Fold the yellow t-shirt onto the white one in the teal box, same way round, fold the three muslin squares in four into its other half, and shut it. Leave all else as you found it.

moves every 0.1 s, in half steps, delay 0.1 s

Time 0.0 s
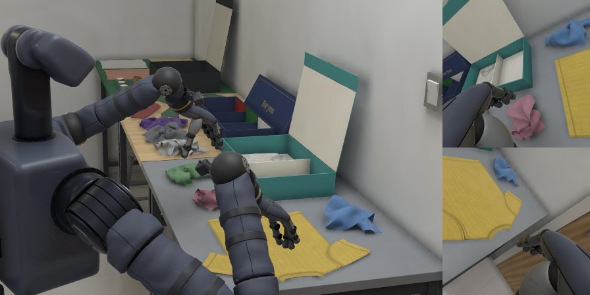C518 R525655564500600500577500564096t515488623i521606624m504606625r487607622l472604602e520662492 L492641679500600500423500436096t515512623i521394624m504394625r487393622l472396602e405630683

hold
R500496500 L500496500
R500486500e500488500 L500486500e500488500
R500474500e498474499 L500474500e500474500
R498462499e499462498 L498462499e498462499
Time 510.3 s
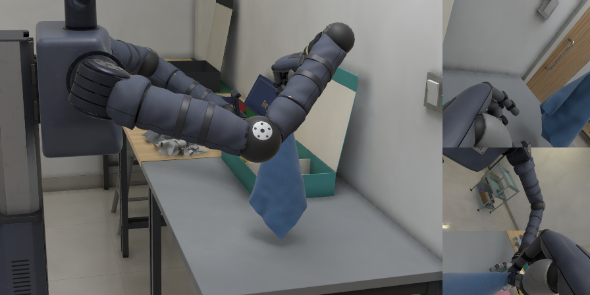C518 R541597651495594534421476556000t512541625i517552626m506545563r490543556l478542551e522601577 L534648692495534406400500506025t515480624i515426626m507456574r490460566l479461559e445600764

hold
hold
hold
hold
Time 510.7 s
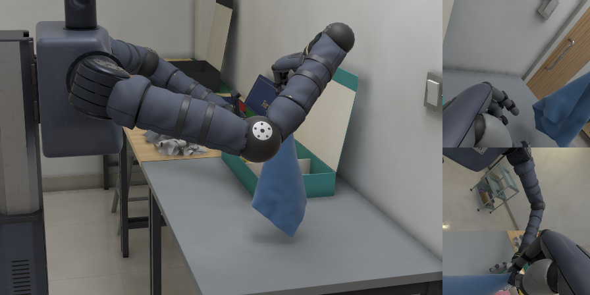C518 R541597651495594534421476556000t512541625i517552626m506545563r490543556l478542551e522601577 L534648692495534406400500506025t515480624i515426626m507456574r490460566l479461559e445600764

hold
hold
hold
hold
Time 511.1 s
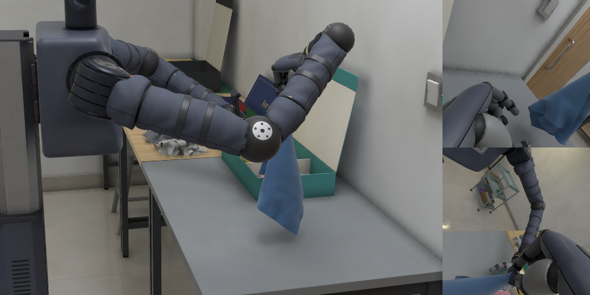C518 R541597651495594534421476556000t512541625i517552626m506545563r490543556l478542551e522601577 L534648692495534406400500506025t515480624i515426626m507456574r490460566l479461559e445600764

hold
hold
hold
hold
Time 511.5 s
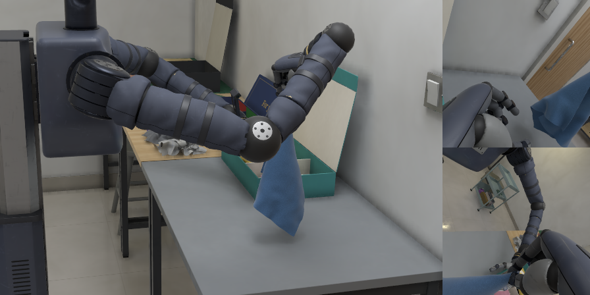C518 R541597651495594534421476556000t512541625i517552626m506545563r490543556l478542551e522601577 L534648692495534406400500506025t515480624i515426626m507456574r490460566l479461559e445600764

hold
hold
hold
hold
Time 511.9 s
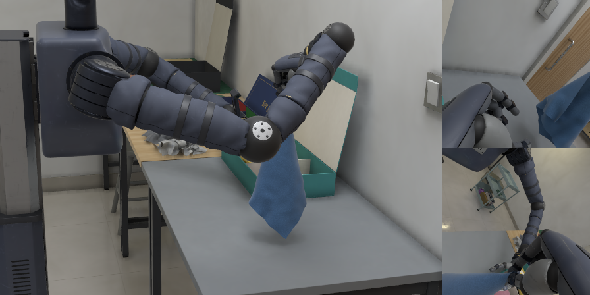C518 R541597651495594534421476556000t512541625i517552626m506545563r490543556l478542551e522601577 L534648692495534406400500506025t515480624i515426626m507456574r490460566l479461559e445600764

hold
hold
hold
hold
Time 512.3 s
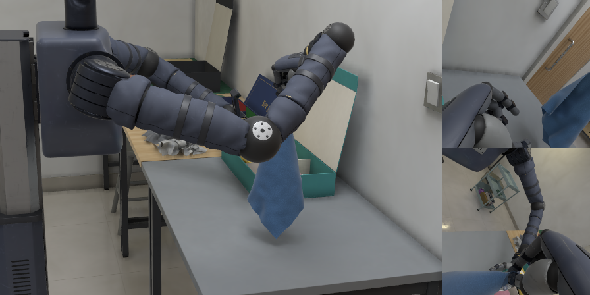C518 R541597651495594534421476556000t512541625i517552626m506545563r490543556l478542551e522601577 L534648692495534406400500506025t515480624i515426626m507456574r490460566l479461559e445600764

hold
hold
hold
L498496491500494500500t500502500i500498500
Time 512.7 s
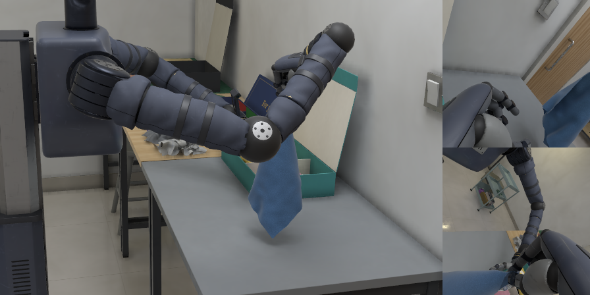C518 R541597651495594534421476556000t512541625i517552626m506545563r490543556l478542551e522601577 L534648692495534406400500506025t515480624i515426626m507456574r490460566l479461559e445600764

L500492479500488500500
L500490466500482500500t500502500
L500486458501478498500
L497486455500476500500
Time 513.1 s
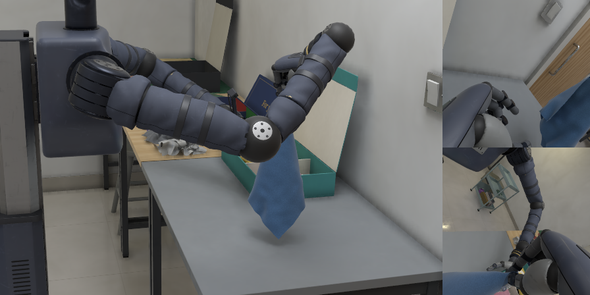C518 R541597651495594534421476556000t512541625i517552626m506545563r490543556l478542551e522601577 L534646685506534406400500494028t515482624i515424626m507456574r490460566l479461559e442602765

L498486458500474500500
L498488464500478500500
L499492475500486500500
L500494487500492500500
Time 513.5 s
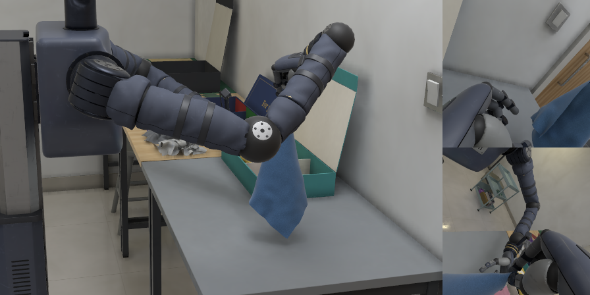C518 R541597651495594534421476556000t512541625i517552626m506545563r490543556l478542551e522601577 L534643678520534408402500479028t515483624i515424626m507456574r490460566l479461559e440608764

hold
L501500498
hold
hold
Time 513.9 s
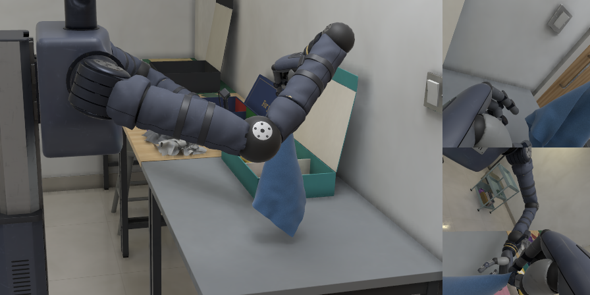C518 R541597652495594534421476556000t512541625i517552626m506545563r490543556l478542551e522601577 L535643677521534409403500477028t515483624i515424626m507456574r490460566l479461559e439609763

hold
hold
hold
L500500492500498500500
L503502484500494500500
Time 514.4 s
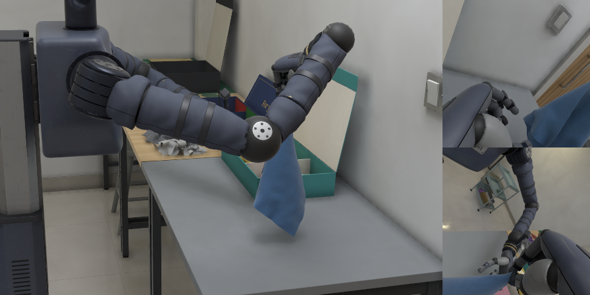C518 R541597652495594534421476556000t512541625i517552626m506545563r490543556l478542551e522601577 L535643677522534409403500477028t515483624i515424626m507456574r490460566l479461559e440609763

L504502474500490500500
L505502468500488500500
L507502464500486500500e509538478
L507502464498486499500e511536476
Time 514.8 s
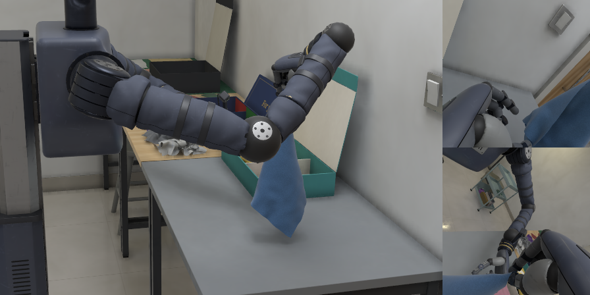C518 R541597651495594534421476556000t512541625i517552626m506545563r490543556l478542551e522601577 L536644671529534411405500469028t515483624i515424626m507456574r490460566l479461559e441616759

L507502464498486499500e510538474
L507502464500486500500
L506502473500490500500
L504502480500492500500
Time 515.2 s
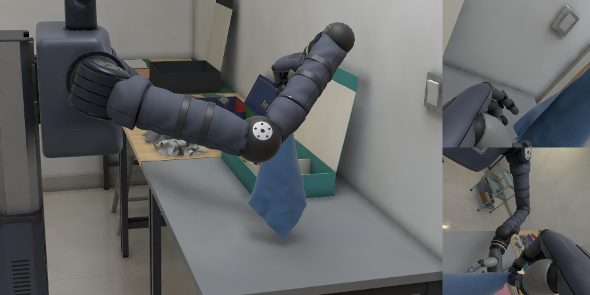C518 R541597651495594534421476556000t512541625i517552626m506545563r490543556l478542551e522601577 L538644664537534414408500460028t515483624i515424626m507456574r490460566l479461559e443624754

hold
L499500496
hold
Lt500498500i500502500
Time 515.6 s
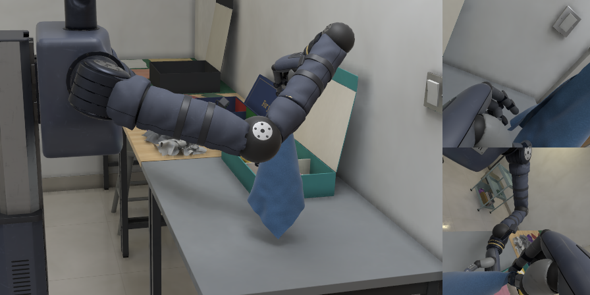C518 R541597651495594534421476556000t512541625i517552626m506545563r490543556l478542551e522601577 L538644662539534414409500458028t515483624i515424626m507456574r490460566l479461559e443625752

L500500500t500493499i500507499m500501499r500500499l500500499
Lt500498500i500502500m500501500r500500501l500500501
Lt500493499i500506499m500500499r500500499l500500499
Lt500499500i500502500m500500501r500500501l500500501
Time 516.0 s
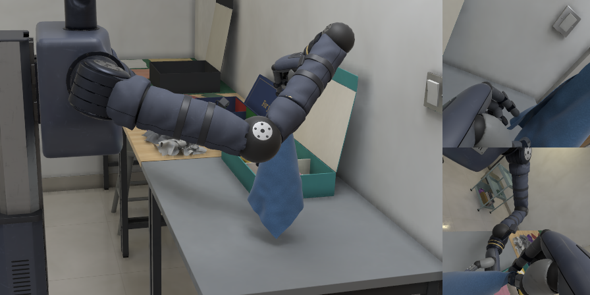C518 R541597651495594534421476556000t512541625i517552626m506545563r490543556l478542551e522601577 L538644662539534414409500458020t515478624i515428625m507457573r490460566l479461559e444625752

Lt500497500i500503500
Li500502500r500500501l501500500
Lt501493499i501507499m500500498r500500498l501500498
Lt500499500i500501500m499500500r500500499l501500500
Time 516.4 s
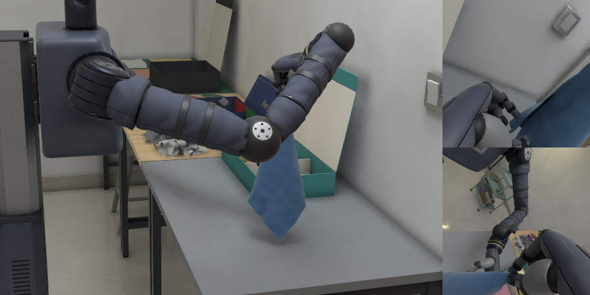C518 R541597651495594534421476556000t512541625i517552626m506545563r490543556l478542551e522601577 L538644662539534414409500458014t515474624i516433625m507457574r490460566l479461559e444625752

Lt500495499i500505499m500500499r500500499l500500499
Lt499501501i499499501m500500501r500500501l500500501
Lt500498500i500502500
Lt500500501i500500501
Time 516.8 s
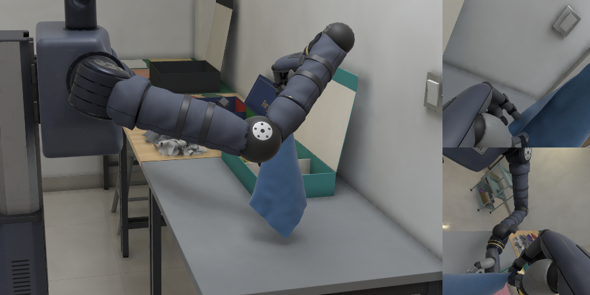C518 R541597651495594534421476556000t512541625i517552626m506545563r490543556l478542551e522601577 L538644662539534414409500458011t515472624i515435625m507457574r490460566l479461559e444625752

Lt500497500i500503500
Lt501492498i501508498m500500498r500500498l500500498
Lt501487497i502514496m500500497r500500497
Lt501488496m500500497r500500497l501500497
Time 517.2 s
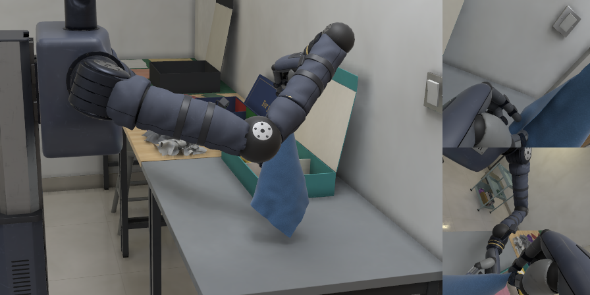C518 R541597651495594534421476556000t512541625i517552626m506545563r490543556l478542551e522601577 L538644662539534414409500458000t516464622i517444623m507457572r490460564l479461558e444625752

Li501507498m500500497r500500497
Lt500494498m500500497r500500497l501500498
Li500505499m500500497r500500497l500500498
Lm500500497r500500497l500500498
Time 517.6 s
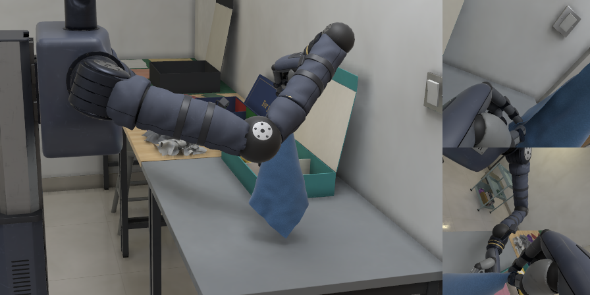C518 R541597651495594534421476556000t512541625i517552626m506545563r490543556l478542551e522601577 L538644662539534414409500458000t516461622i517446623m507457568r490460561l479461555e444625752

Lt501493498i501506498m500500497l500500498
Lt501492498i501507497m500500497r500499497l500499498
Lm500500497l500499498
Lt501492498m500499498
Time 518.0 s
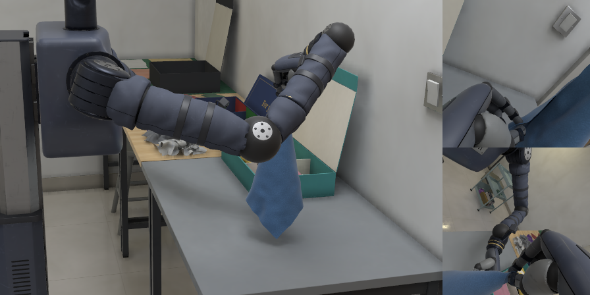C518 R541597651495594534421476556000t512541625i517552626m506545563r490543556l478542551e522601577 L538644662539534414409500458000t515460622i517446623m507456564r490459558l479460552e444625752

Lr499499499l500499499
Lm500499499l500499499
Lt501492497r500499499
Li501509497r500498499l500499499
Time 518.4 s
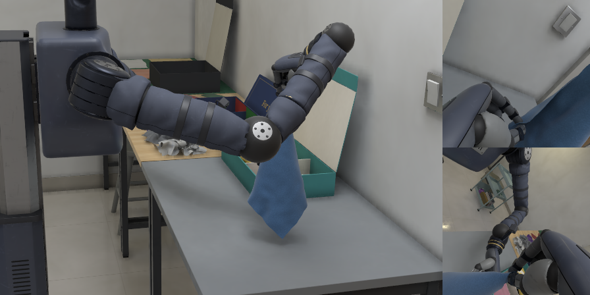C518 R541597651495594534421476556000t512541625i517552626m506545563r490543556l478542551e522601577 L538644662539534414409500458000t515460622i517446623m507455563r490458556l478459551e444625752

hold
hold
hold
hold
